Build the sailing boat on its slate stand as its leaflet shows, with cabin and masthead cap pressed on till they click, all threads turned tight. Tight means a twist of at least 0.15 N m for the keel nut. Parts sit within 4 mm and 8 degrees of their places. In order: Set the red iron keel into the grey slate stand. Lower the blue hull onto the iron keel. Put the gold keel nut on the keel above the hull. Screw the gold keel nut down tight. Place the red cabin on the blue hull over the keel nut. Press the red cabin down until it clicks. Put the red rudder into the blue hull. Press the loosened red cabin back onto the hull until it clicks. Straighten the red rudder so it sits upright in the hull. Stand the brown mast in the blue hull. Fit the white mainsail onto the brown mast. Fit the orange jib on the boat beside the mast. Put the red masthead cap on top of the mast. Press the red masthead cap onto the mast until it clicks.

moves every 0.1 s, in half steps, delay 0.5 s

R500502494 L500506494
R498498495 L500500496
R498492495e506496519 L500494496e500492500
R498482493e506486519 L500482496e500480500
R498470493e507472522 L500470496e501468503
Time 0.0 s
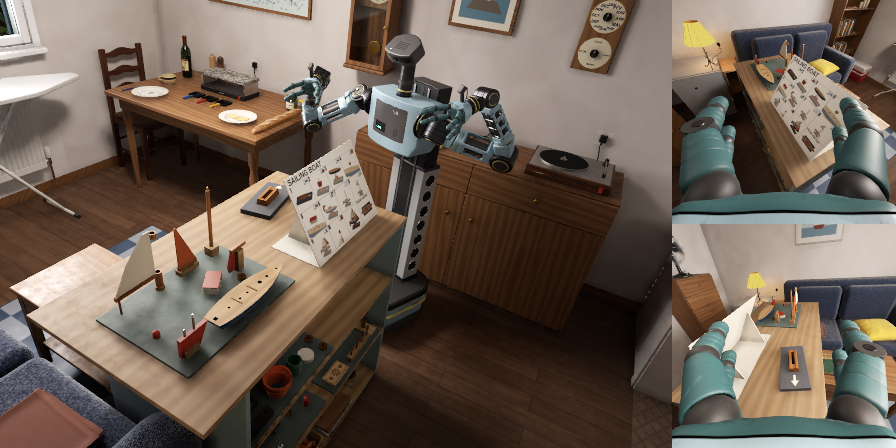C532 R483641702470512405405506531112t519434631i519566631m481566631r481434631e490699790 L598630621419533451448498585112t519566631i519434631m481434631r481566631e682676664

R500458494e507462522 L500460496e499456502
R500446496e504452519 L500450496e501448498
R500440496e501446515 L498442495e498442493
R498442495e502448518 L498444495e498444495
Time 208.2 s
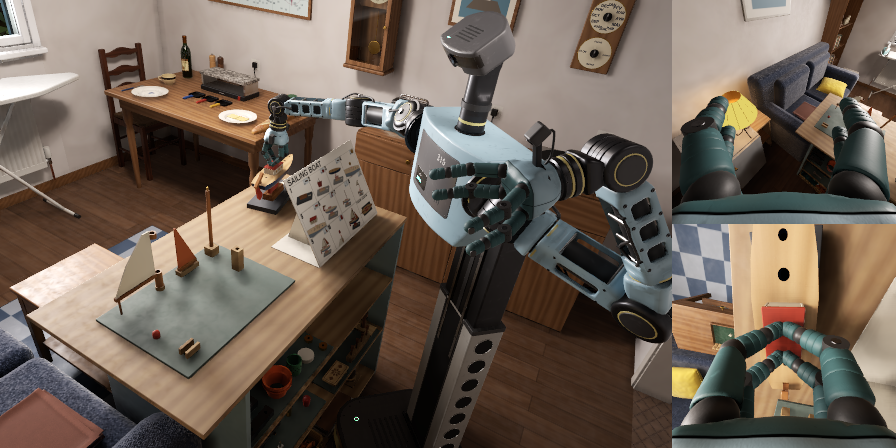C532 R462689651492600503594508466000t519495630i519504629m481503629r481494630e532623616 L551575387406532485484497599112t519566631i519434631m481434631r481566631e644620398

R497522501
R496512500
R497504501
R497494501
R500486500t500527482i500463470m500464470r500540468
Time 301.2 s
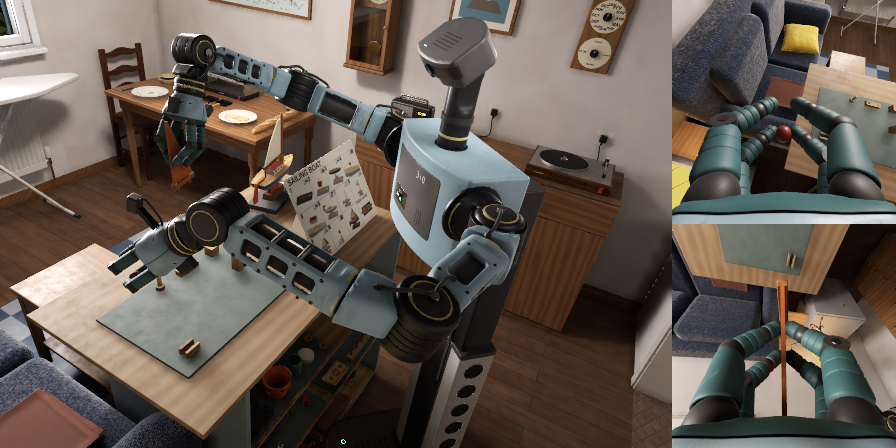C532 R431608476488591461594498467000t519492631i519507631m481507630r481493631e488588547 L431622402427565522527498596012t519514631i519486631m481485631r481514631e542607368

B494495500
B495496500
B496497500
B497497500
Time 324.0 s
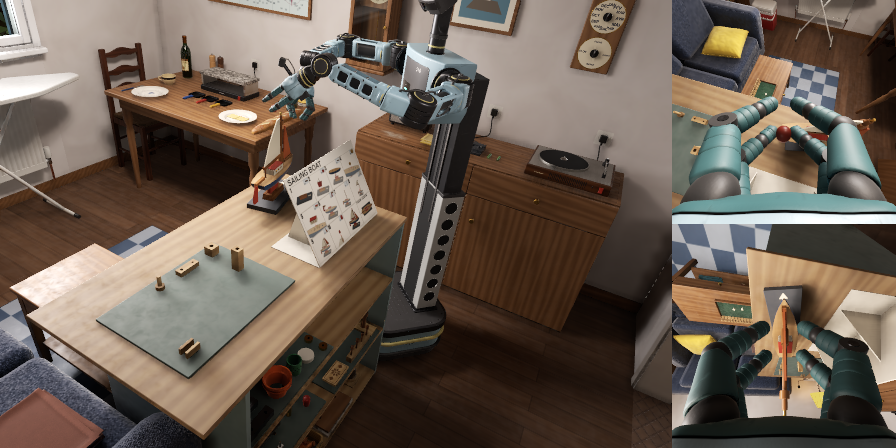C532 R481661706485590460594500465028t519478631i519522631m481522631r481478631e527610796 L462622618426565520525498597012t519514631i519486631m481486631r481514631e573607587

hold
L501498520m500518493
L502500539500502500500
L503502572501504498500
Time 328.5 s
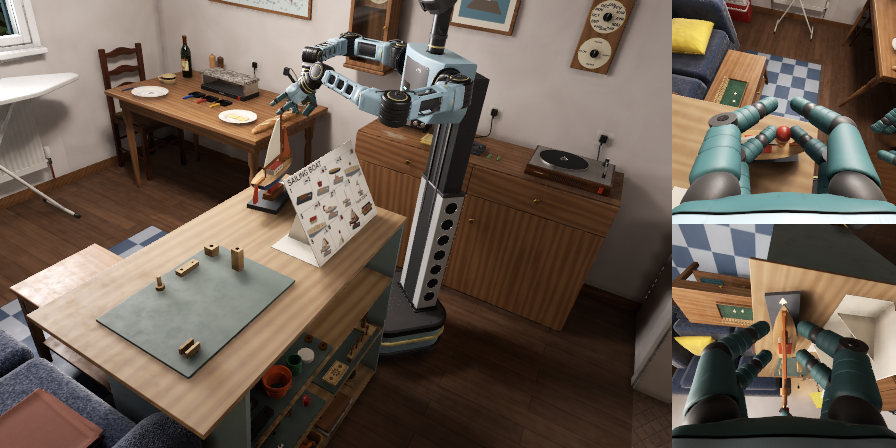C532 R482659709486591460594500465028t519478631i519522631m481522631r481478631e528609797 L463642666431567528533495594012t519514631i519486631m481486631r481514631e559614602

Lm500510494r500492494
Lm500508494r500493495
Lm500507495r500493496
Lm500505496r500494497
Lm500504498r500495498
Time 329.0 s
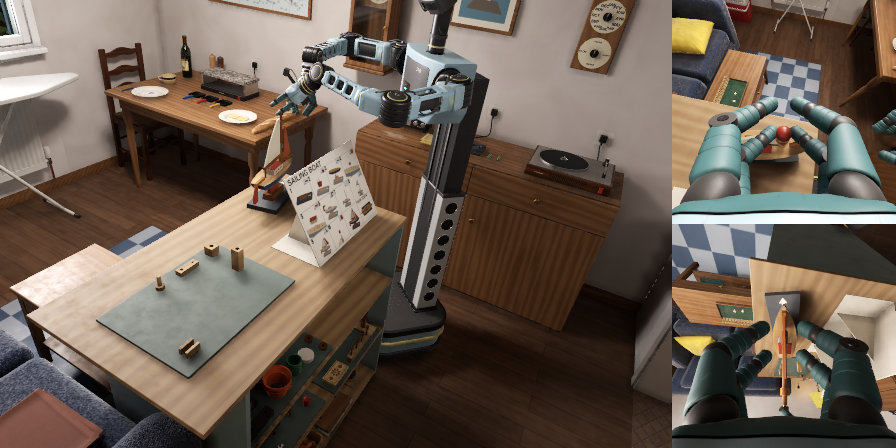C532 R482659709486591460594500465028t519478631i519522631m481522631r481478631e528609797 L463642666431567528533495594012t519514631i519486631m481486631r481514631e559614602

L508500501m500503499r500496499
L518502498m500502499r500497499
L529504496t500495500i500505500m500497502r500503502
L538504495m500495502r500504502
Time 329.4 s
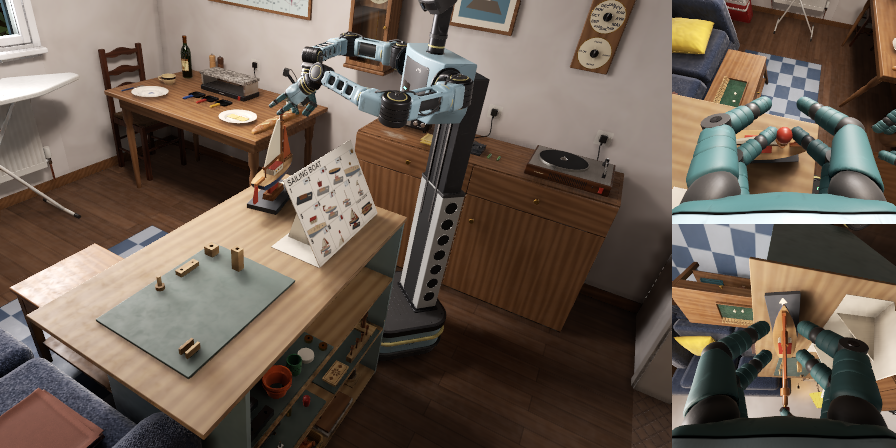C532 R482659709486591460594500465028t519478631i519522631m481522631r481478631e528609797 L463642666431567528533495594025t519521631i519479631m481486628r481515629e559614602

L536504496t500495500r500504502
L524502498t500497499i500504499m500502500r500498500
Lt500488495i500517493m500518494r500482493
Lt500499500i500502500m500503501r500496500
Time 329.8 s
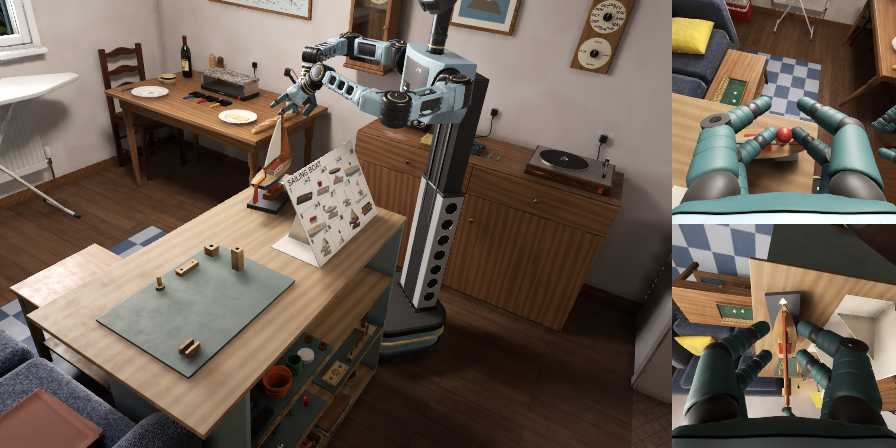C532 R482659709486591460594499465028t519478631i519522631m481522631r481478631e528609797 L465642665431566528533495594024t519520631i519480631m481484629r481516629e560614600

Lt500498502i500501502m500501502r500499502
Li500498503m500498503r500502503
Lt500497501i500502502m500502502r500498502
Lt500494500i500504501m500504501r500496501
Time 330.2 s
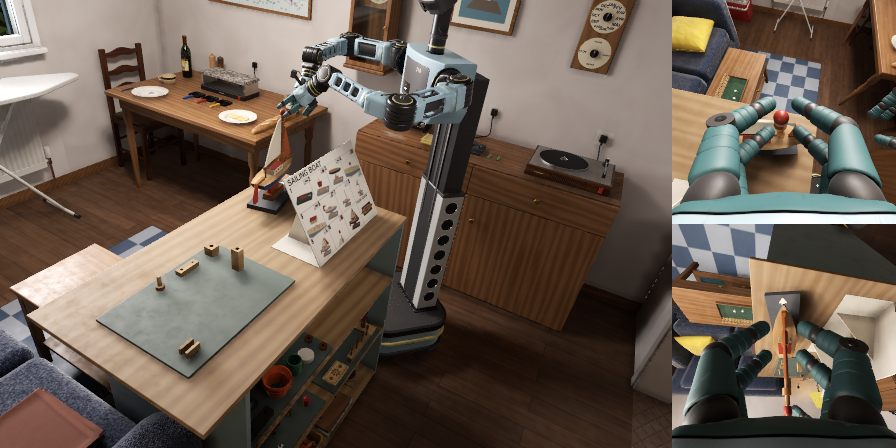C532 R482659709486591460594500465028t519478631i519522631m481522631r481478631e528609797 L470643665430566527533495594008t519512630i519488629m481486629r481514629e563614597

Lt500494500i500505500m500505500r500495500
Li500505500m500506500r500494500
Lt500493496i500511495m500511495r500490495
Lt500490495i500516493m500514494r500486494
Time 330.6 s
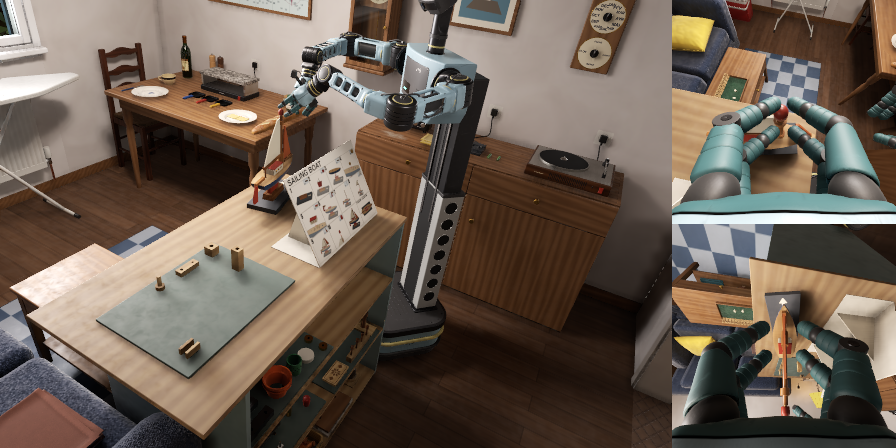C532 R482659709486591460594500465028t519478631i519522631m481522631r481478631e528609797 L470643665431567528533495594004t519510631i519490631m481488631r481511631e563614597

Lt500495498i500507497m500505498r500495498
Lt500496499m500505498
Lt500496498i500506497m500505498
Lt500496498m500505498
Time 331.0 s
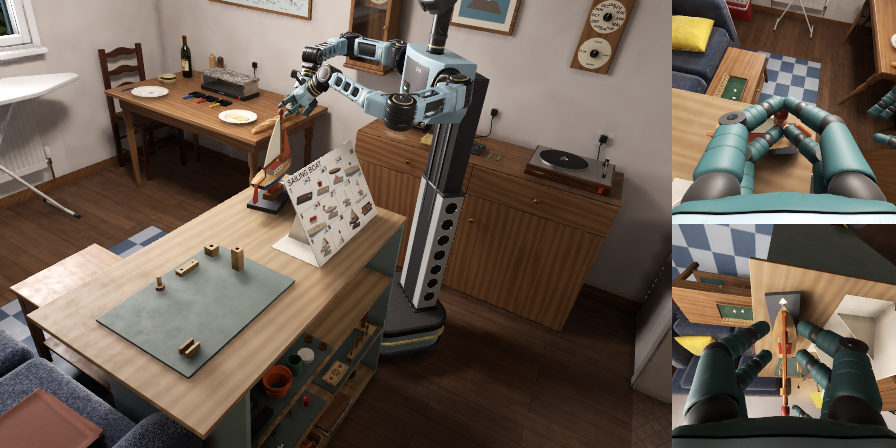C532 R482659709486591460594500465028t519478631i519522631m481522631r481478631e528609797 L470643665431567528533495594000t519505631i519494632m481494631r481506631e563614597

L501502503i500506497
L502504501t500497498
L502508501
L502514501m500504498r500496498
L499518502i500505498
L499520502t500497499
L499520502i500505498
L499518504t500495498i500509496m500509496r500491496
L499518504t500493497i500510495m500511495r500490495
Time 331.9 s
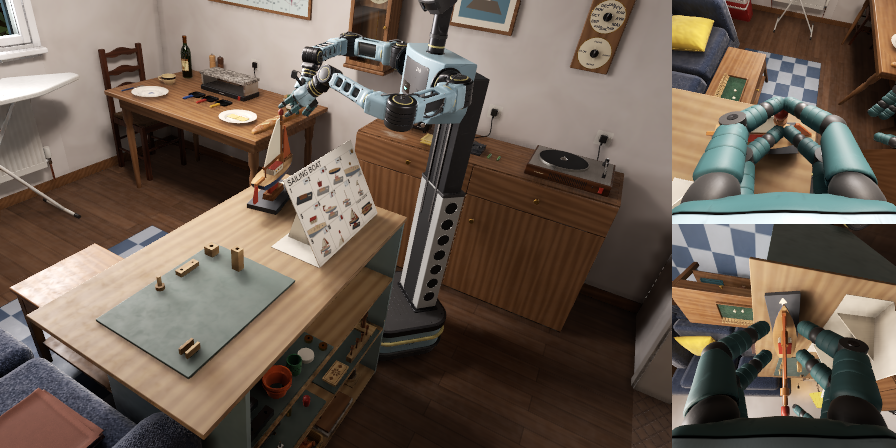C532 R482659709486591460594500465028t519478631i519522631m481522631r481478631e528609797 L470643664431567528533495594000t519506631i519493631m481494631r481506631e563615597

L499518504i500511494m500512494r500488494
L499516504t500492497i500511495m500513494r500487494
Lt500492496i500512494m500514493r500486493
L496514500t500490495i500514493m500514493r500484492
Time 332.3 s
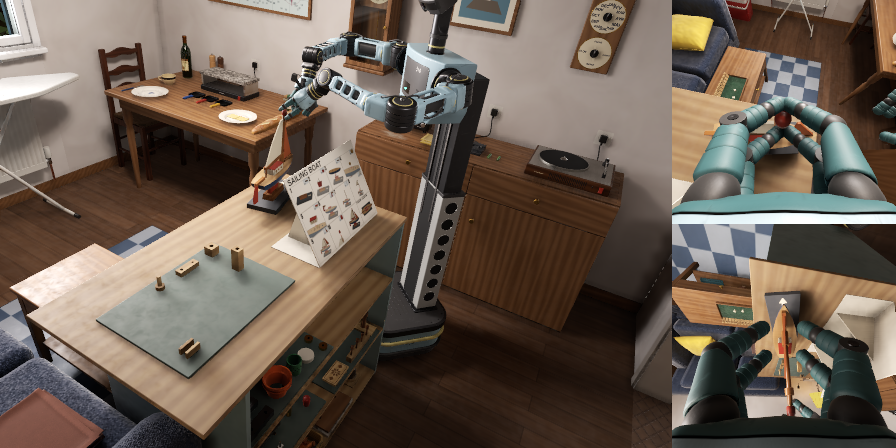C532 R482659709486591460594500465028t519478631i519522631m481522631r481478631e528609797 L470646664431566528533495594000t519505630i519495631m481494631r481506631e563616597

Lt500489495i500515492m500516492r500483491
Lt499488494i500516491m500517491r500482490
Lt499488494i500516491m500518491r500480490
Lt499486493i500518490m500519490r500479489
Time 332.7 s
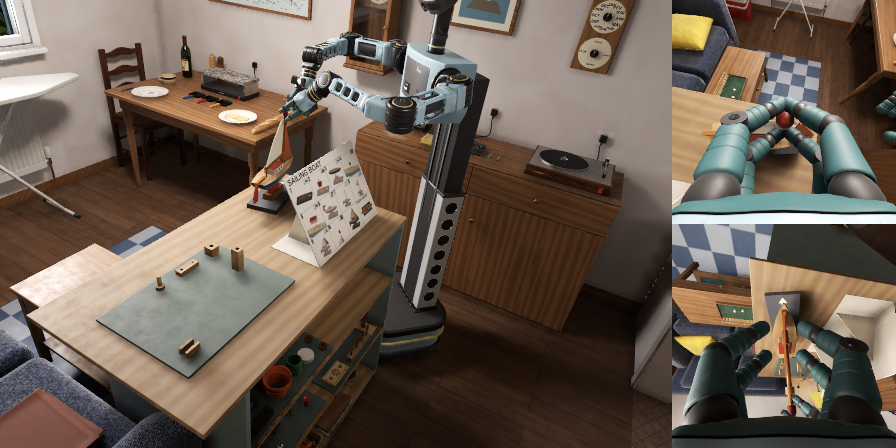C532 R482659709486591460594500465028t519478631i519522631m481522631r481478631e528609797 L470648665430566528533495594000t519503630i519497630m481495630r481506631e563617597

Lt500485492i500518489m500521489r500478488
Lt500483491i500520488m500522488r500477487
Lt500482490i500522487m500523487r500476486
Lt499483490i500522486m500524485r500475485
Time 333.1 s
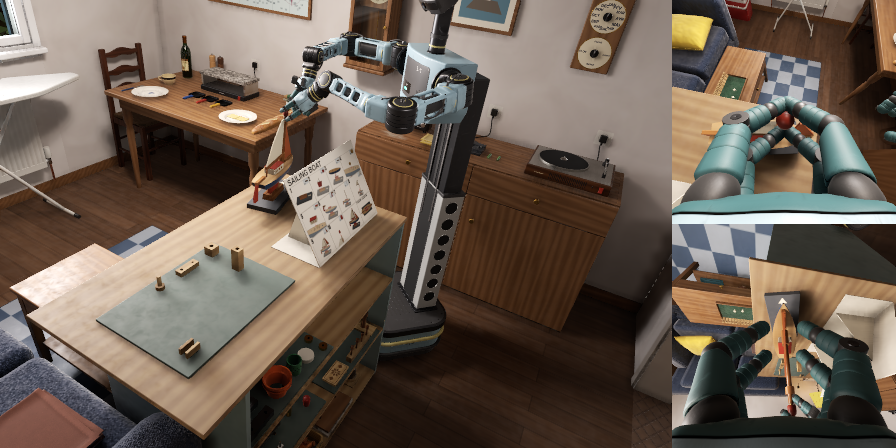C532 R482659709486591460594500465028t519478631i519522631m481522631r481478631e528609797 L470648665430566528533495594000t519504631i519498630m481495630r481506631e563617597

Lt499482489i500524484r500474484
Lt499482489i500525483m500526483r500473483
Li500526483r500472482
Li500526482
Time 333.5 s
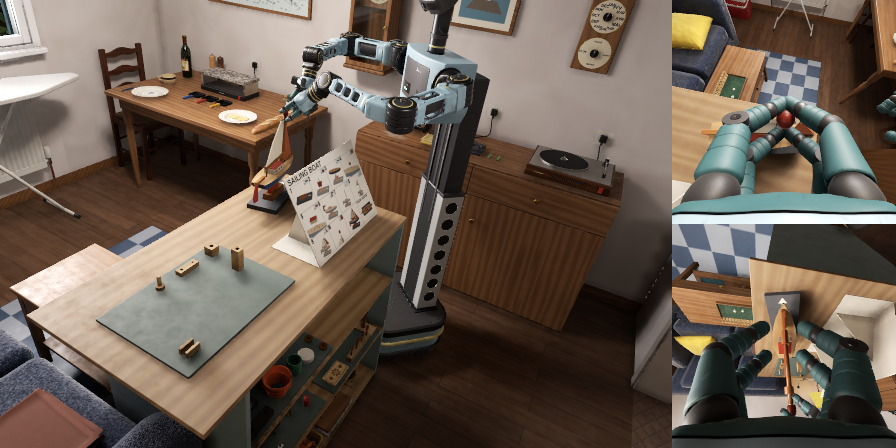C532 R482659709486591460594500465028t519478631i519522631m481522631r481478631e528609797 L470648665431567528533495594000t519504631i519497630m481495630r481506631e563617597

L497504503t499493495i500515490m500515490r500483490
L499498504t499510500i500495498m500496498r500503498
L499490504t499520502i500481501m500483501r500516501
L499484502t499520502i500479502m500483502r500517501
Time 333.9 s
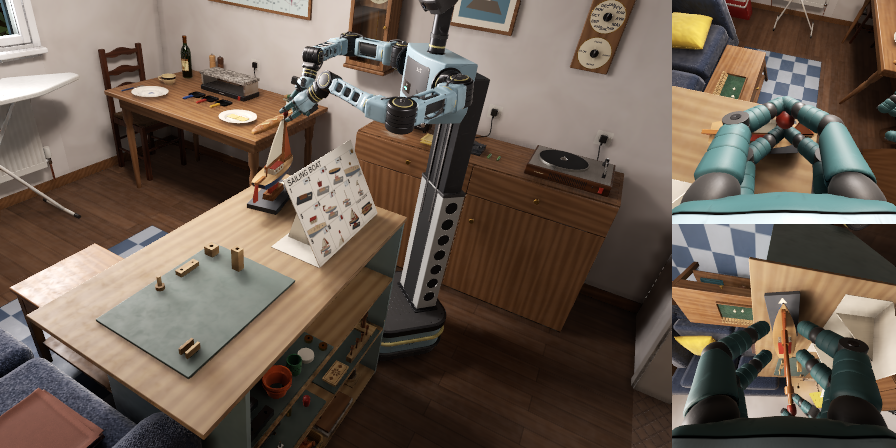C532 R482659709486591460594500465028t519478631i519522631m481522631r481478631e528609797 L470648665431567528533495594000t520502630i519497631m481495630r481506631e563617597

L499478502
L501478503t500504500i500493500
L499478502m500497500
L499482502
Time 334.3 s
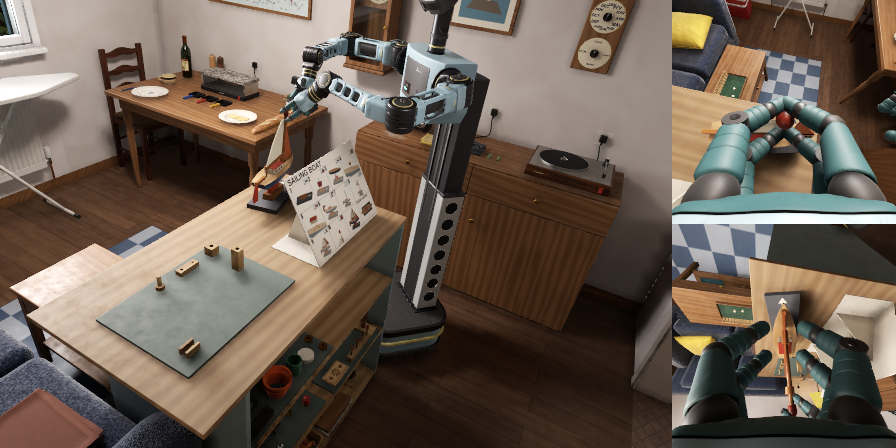C532 R482659709486591460594500465028t519478631i519522631m481522631r481478631e528609797 L470648665431567527533495594000t519507629i519496629m481493629r481507630e563617597

L498486499
hold
hold
hold
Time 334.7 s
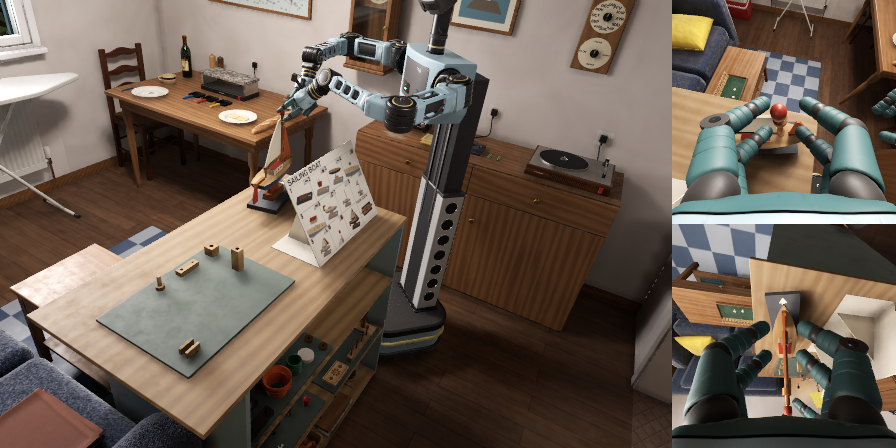C532 R482659709486591460594500465028t519478631i519522631m481522631r481478631e528609797 L470645665431567528533495594030t519523631i519477631m481478631r481522631e563615597

R498500499t500499500i500502500m500501500r500499500 L501500503
R493498485503500499500t500489500i500511500m500511500r500489500 L513490499
R486496465507500498500i500511500 L528480494
R475492435512500496500 L549470484
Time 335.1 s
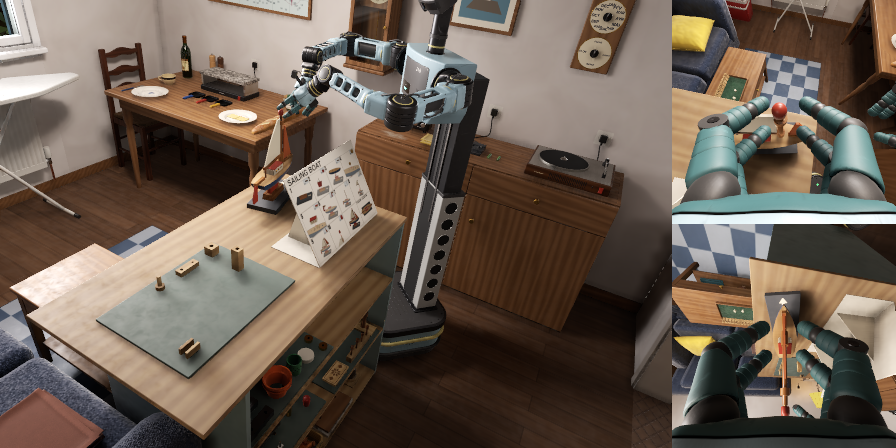C532 R482659709486591460594500465028t519478631i519522631m481522631r481478631e528609797 L470643664431567528533495594030t519523631i519477631m481477631r481523631e563614597

R465490412517500496500 L565468475
R459488395519500494500e437480367 L583472467e557480445
R458488390520500497500e446478355 L596478461
R460490395520500497500e461478355 L605484460
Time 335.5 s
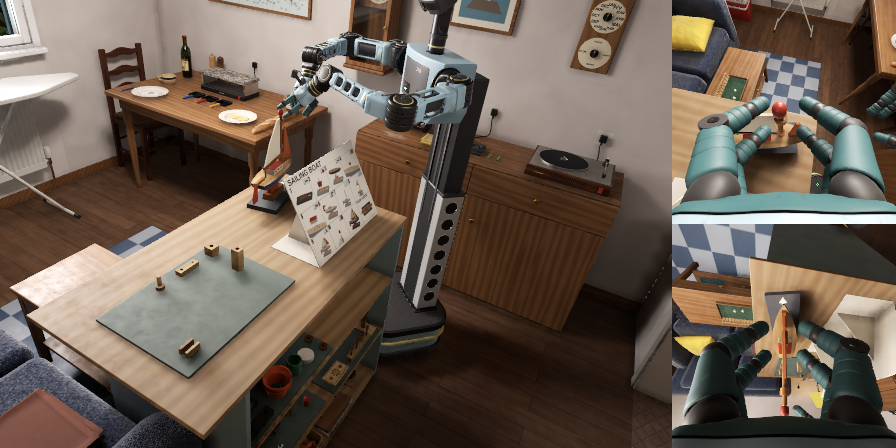C532 R481659708486591461594499466039t519472631i519527631m481527631r481473631e526609795 L471642664431566528533495594030t519523631i519477631m481477631r481523631e564614596

R465494406518500498500 L604486462
R470500416516500497500 L589490469
R471502423515500499500 L568492479
R470506427513500499500 L540496490
